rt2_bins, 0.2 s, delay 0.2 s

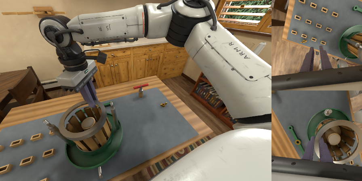R 465 -3 225, 1 -1 -100, -81 59 -1, 16. L 380 330 312, 0 0 -100, 38 -92 0, 19. Base. Head -28 41. Camera 145 -39 527, 67 -35 -66, -46 -89 0

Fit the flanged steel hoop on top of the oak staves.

0 128 128 125 129 129 128 254 128 128 128 128 128 128 217 128 128 128 128 128
